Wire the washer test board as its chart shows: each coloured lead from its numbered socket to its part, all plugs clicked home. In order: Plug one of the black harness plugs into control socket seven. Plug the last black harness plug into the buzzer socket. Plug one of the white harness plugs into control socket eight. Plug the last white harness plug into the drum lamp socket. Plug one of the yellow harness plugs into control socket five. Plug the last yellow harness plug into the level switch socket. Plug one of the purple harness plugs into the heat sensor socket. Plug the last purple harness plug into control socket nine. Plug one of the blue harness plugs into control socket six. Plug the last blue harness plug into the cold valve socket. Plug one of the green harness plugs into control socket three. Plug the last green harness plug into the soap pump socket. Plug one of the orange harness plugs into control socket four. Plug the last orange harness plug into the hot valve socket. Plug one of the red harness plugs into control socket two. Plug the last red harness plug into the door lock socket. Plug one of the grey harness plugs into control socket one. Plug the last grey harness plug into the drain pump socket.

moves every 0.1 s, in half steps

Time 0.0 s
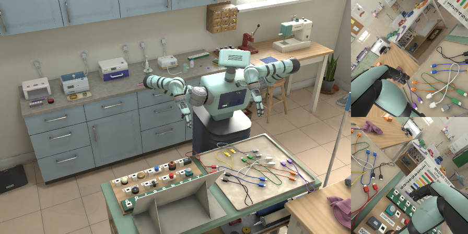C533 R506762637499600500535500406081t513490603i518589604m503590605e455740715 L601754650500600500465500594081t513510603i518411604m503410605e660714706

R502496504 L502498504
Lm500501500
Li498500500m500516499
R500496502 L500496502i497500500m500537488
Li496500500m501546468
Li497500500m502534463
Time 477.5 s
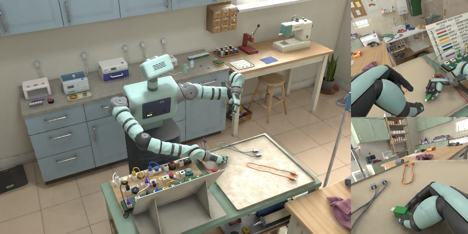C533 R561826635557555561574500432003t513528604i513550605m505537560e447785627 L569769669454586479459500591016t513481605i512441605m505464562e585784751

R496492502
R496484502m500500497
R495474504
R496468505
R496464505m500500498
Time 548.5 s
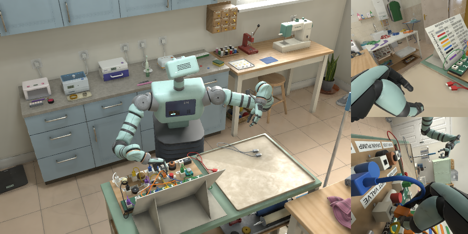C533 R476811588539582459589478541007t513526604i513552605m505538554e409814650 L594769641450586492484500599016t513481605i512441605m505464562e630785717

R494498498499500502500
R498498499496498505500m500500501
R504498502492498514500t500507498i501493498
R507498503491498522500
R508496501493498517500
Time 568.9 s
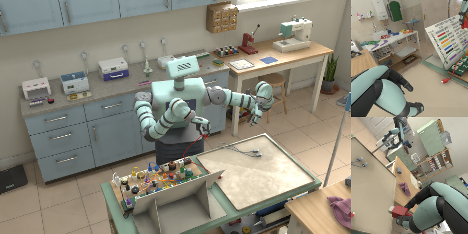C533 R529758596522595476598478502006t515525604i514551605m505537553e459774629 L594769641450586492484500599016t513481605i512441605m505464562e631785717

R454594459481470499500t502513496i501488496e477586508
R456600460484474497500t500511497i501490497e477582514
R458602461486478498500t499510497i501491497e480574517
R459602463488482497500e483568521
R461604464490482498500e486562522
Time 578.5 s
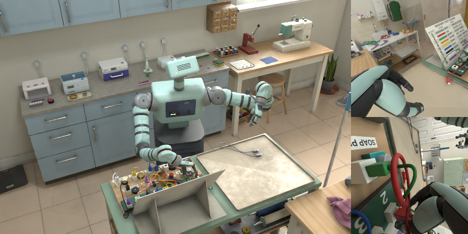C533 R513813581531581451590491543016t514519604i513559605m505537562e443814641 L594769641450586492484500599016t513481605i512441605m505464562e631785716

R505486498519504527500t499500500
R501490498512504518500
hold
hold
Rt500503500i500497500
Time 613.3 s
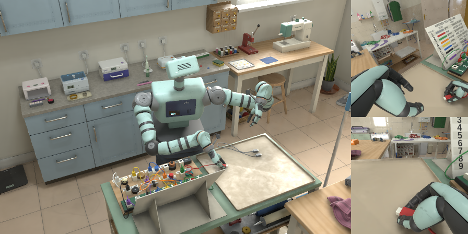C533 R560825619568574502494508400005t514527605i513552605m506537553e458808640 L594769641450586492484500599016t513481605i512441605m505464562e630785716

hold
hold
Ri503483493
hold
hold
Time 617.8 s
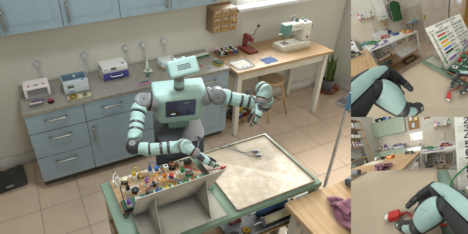C533 R547819617576559527534500406016t513519604i513559606m505537562e432796632 L594769641450586492484500599016t513481605i512441605m505464562e630785717

R501494481498456506500
R500494478496460505500
R502492475494464504500
R503494482494470504500
R501498492497476503500
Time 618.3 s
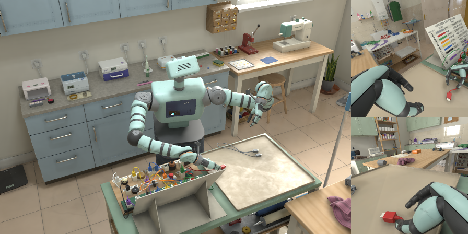C533 R548818611558564550566499425016t513519604i513559606m505537562e437781627 L594769641450586492484500599016t513481605i512441605m505464562e631785717

R499498497498486499500
hold
hold
hold
R508504508499500502500
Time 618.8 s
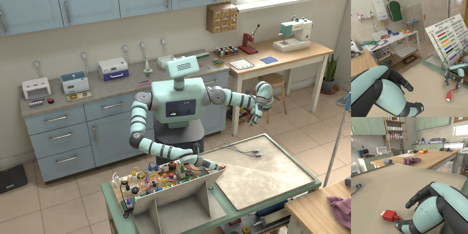C533 R548819611553565555573499431016t513519604i513559606m505537562e439785628 L594769641450586492484500599016t513481605i512441605m505464562e630785717

R517512511
R520514515499502502500
R519514517497502503500
R517514516497502501500e520494500
R515514517
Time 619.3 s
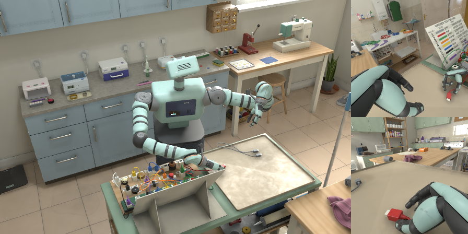C533 R553823613552567553572499431016t513519604i513559606m505537562e444784628 L594769641450586492484500599016t513481605i512441605m505464562e631785717

R509512515
R504508510
R501502507
hold
hold
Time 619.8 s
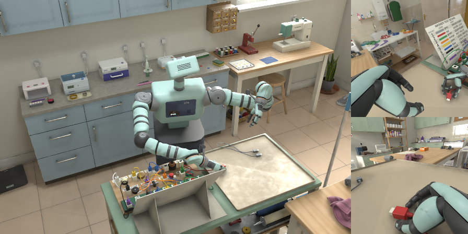C533 R556826616552567553572499430016t513520604i513559606m505537562e445784628 L594769641450586492484500599016t513481605i512441605m505464562e631785717

Rt500502501i500497500
Rt500504501i500494500
hold
Rt499506500i500494500
Rt499507500i500494500
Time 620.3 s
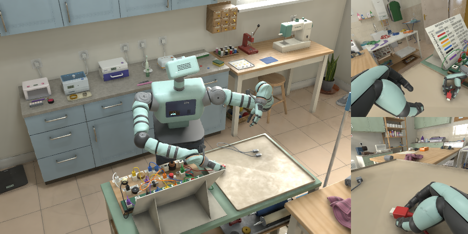C533 R556826616552567553572499430009t514523605i513553606m505537562e445784628 L594769641450586492484500599016t513481605i512441605m505464562e631785717

Rt499507500i501494500
Rt500505498i501495498
Rt500509496i502491496m500500498
Rt500512495i502488495m500500497
Rt500508498i501493498
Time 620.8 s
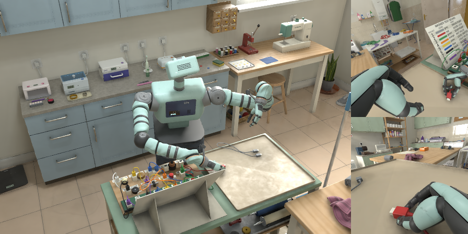C533 R556826616552567553572499430006t514525605i514551605m506537561e445784628 L594769641450586492484500599016t513481605i512441605m505464562e631785717

Rt499506499i500495499m500500497
R497492501
R499486502m500500497
R498476504t501506498
R497468503
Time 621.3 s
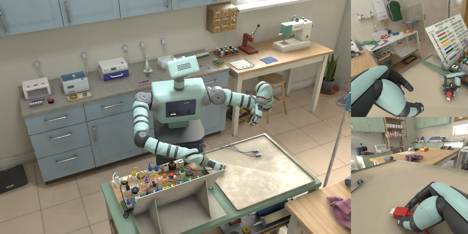C533 R556823616552567553572499430006t513525605i513552606m506537557e445783628 L594769641450586492484500599016t513481605i512441605m505464562e631785717

R497464503
R497468501
R499480502
hold
R498496504
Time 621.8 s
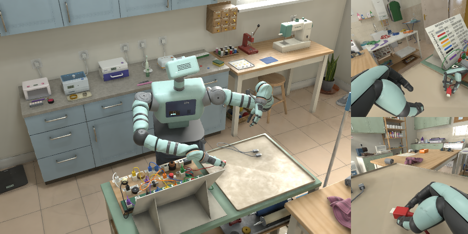C533 R556818616552567553572499430006t513525604i513552606m506537556e445779627 L594769641450586492484500599016t513481605i512441605m505464562e631785717

hold
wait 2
R497472503t501509498i502491497m500500498
R497444503499498502500i502490497
R492418503497496503500t501510498m500500498
R488400503491494505500m500501498
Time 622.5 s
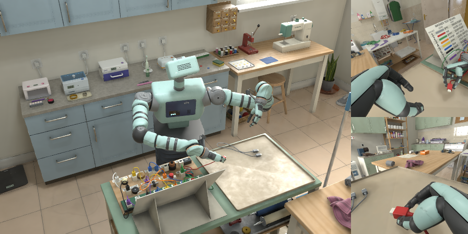C533 R555807616551568553573499431006t513525605i514551606m506537555e444772626 L594769641450586492484500599016t513481605i512441605m505464562e631785717

R476394505485486509500t501511497i501489496
R465396507479480513500t501513496i501487495e486434503
R455418509472474514500t501515495i502485494e483442504
R448442510468470515500t502517494i503484494
R441460510467470512500t502519493i503482493
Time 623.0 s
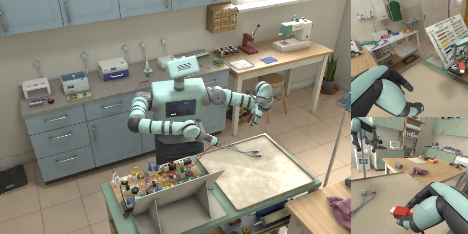C533 R545785617533584544585494447006t514526605i513551605m506538553e438756627 L594769641450586492484500599016t513481605i512441605m505464562e631785716

R440472509465470511500t502521492i504480492
R437480510464468509500
R434486511465468507500t502520493
R432492512464468504500
R430498512463466500500
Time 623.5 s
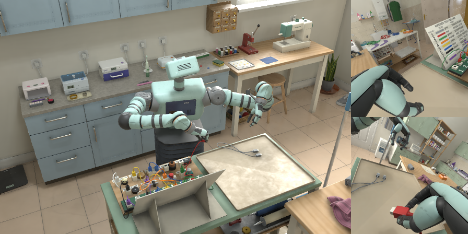C533 R528780619518596519596487477005t514526605i513551605m506538553e426753629 L594769641450586492484500599016t513481605i512441605m505464562e631785716

R430504512464466498500
R430508512464466498500
R430516512465466496500
R430526512465466492500
R431544510466464488500
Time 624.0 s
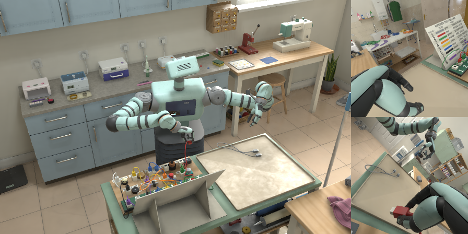C533 R509784620521597490597480514005t514526605i513551605m506538553e407761634 L594769641450586492484500599016t513481605i512441605m505464562e631785716

R433564509468466489500e433562535
R447580508476472490500
R463588506483480493500
R479576504491490496500t501517494i503483493
R492556503t501511497i502489496m500500499
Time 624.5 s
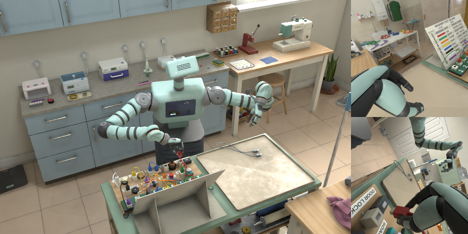C533 R498803621533592477589477539005t514526605i513551605m506538553e394777642 L593769641450586492484500599016t513481605i512441605m505464562e631785716

R498528504500498500500t500509498i501491497
hold
R497498501t501510497
hold
R499498502
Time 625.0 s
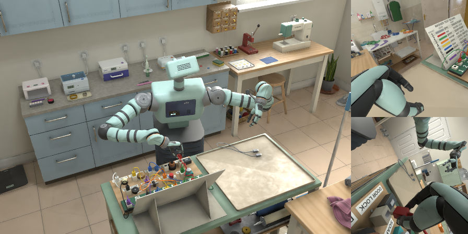C533 R497808621534591477589477540006t514525605i513551605m506538552e394780643 L594769641450586492484500599016t513481605i512441605m505464562e631785716

R502504501496498500500t500509497i501491497
R502510501494494500500t500508498i501492498
R502510501496496500500m500500501
R499506502t501508498
R496502500
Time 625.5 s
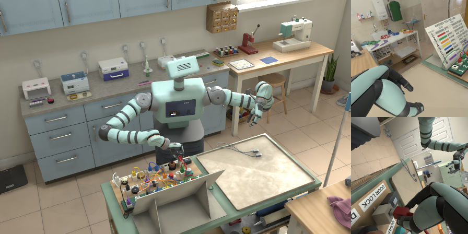C533 R498811621534591475588479543007t513525605i513551606m506538553e394782643 L594769641450586492484500599016t513481605i512441605m505464562e631785716

R494498498
R494498498499500502500
R498498499498500506500
R504498502494498515500
R509498504490496519500
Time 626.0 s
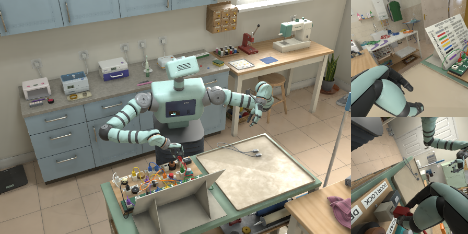C533 R498811620529592473589485544007t514525605i513552606m506538553e396780641 L594769641450586492484500599016t513481605i512441605m505464562e631785716

R508498501491498516500
R504498502494500508500
R498498504491500501500
R497500507486500496500
R493502510482500492500
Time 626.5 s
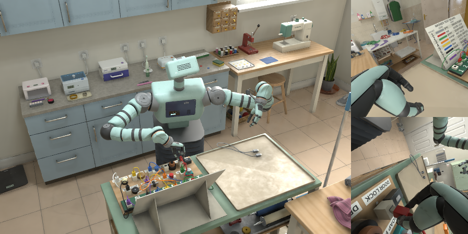C533 R499811621523591465589495545007t514525605i513552606m506538553e398778640 L594769641450586492484500599016t513481605i512441605m505464562e631785716

R493502512481500490500t500508498m500500501
R493506512482500492500t501509498i502490497
R493506510483500493500t501511497i502488496
R497504507t502512496i502487495m500500499
R498500504496500498500t502514496i502486495
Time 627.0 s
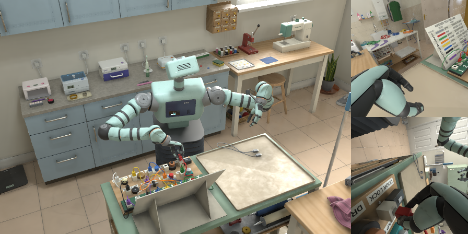C533 R498812622529583452589495546006t513526605i513551606m506538554e394781643 L594769641450586492484500599016t513481605i512441605m505464562e631785716

Rt503515495i503485494
hold
R497500501501500498500t503519494i503482493
R497506503499500491500t504528488i505472486m500500501
R497510503500502485500t505533484i507469482
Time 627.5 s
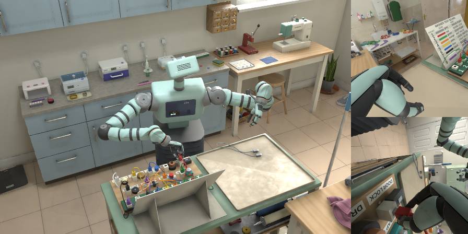C533 R498812623532581451589493546005t513526604i513550605m506538553e392782644 L594769641450586492484500599016t513481605i512441605m505464562e631785716

R495510502500502489500i507469482
R496510500m500500499
R497510501i507468482
R497510501
R497512501
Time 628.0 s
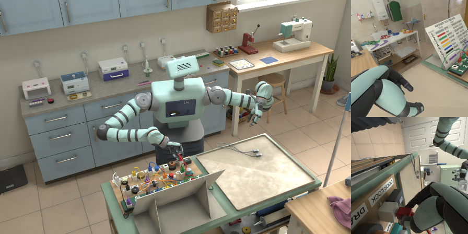C533 R497813623535579450589489545004t511527604i513551605m506538552e391784646 L594769642450586491484500599016t513481605i512441605m505464562e631785716

R499514502
hold
R498514499t506532484
R499516497
R497516497
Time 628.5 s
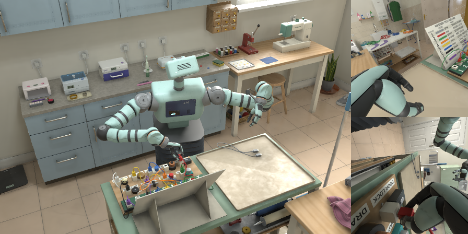C533 R497814623536579450589489545004t508529603i513552606m506538552e391785647 L594769642450586491484500599016t513481605i512441605m505464562e630785716

hold
R494510498
R494510500
R494512500
hold
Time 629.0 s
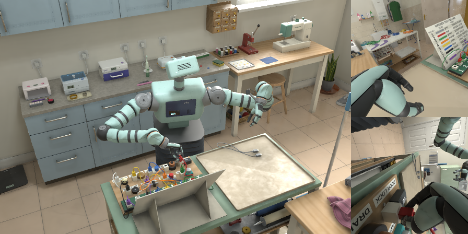C533 R497815623536579450588488545003t508529603i513553606m506538552e390785647 L594769642450586491484500599016t513481605i512441605m505464562e631785716

R496510498
hold
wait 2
R498502499t508524490i506472486
R497496501t507518494i504477491
R497494501t506514496i503481493
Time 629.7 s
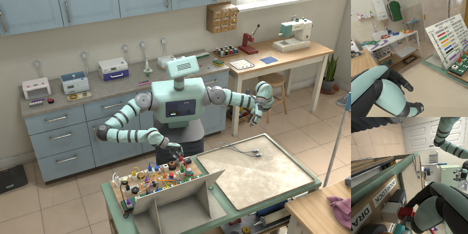C533 R497815623535579451589489545003t508529603i513553606m506538552e390785647 L594769641450586492484500599016t513481605i512441605m505464562e631785716

R497494501t505511497i502484495
Rt504509497i502487495
Rt503508498i502488496
Rt503507498i502489496
Rt502506498i501490497
Rt502505499i501493498
Rt500502500i500497500
Rt500499500i500501500
R497496501t500499500i500501500
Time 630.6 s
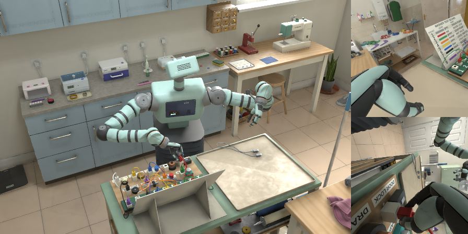C533 R497814623535580451589489545007t509527604i513555606m506538552e390784647 L594769641450586492484500599016t513481605i512441605m505464562e631785716

Rt500498500i500501500
Rt500497500i500502500
Rt501494500i500505499m500500502
Rt502495500m500499505
Rt503496500i500502499m500498506
Rm499499506
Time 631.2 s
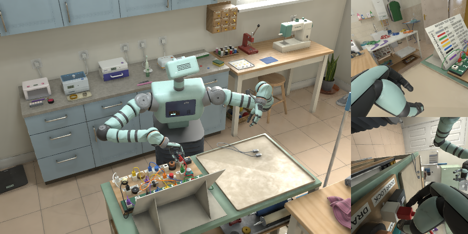C533 R497814623535580451589489545015t511521604i513560605m506536557e390784647 L594769641450586492484500599016t513481605i512441605m505464562e631785716

Rm499500505
hold
R498494504
R492476514
R487454525504504502500
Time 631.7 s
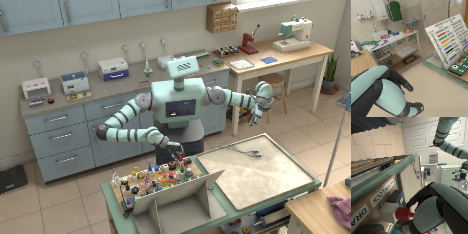C533 R496812624535580451589489545016t512520604i513560605m505536562e390783647 L594769641450586492484500599016t513481605i512441605m505464562e631785716

R495432528513516505500m500500501
R507416525523526508500
R522422514528532510500
R533436503533536510500
R541450496534536508500
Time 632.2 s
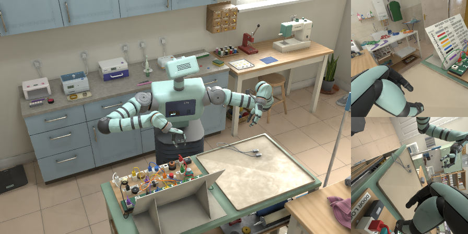C533 R500794629518591463597489519016t512520604i513560605m505536562e397767639 L594769641450586492484500599016t513481605i512441605m505464562e631785716

R544462495535536504500
R544470495536538502500
R544476493535538500500
R547482492534536497500
R547486492533536494500
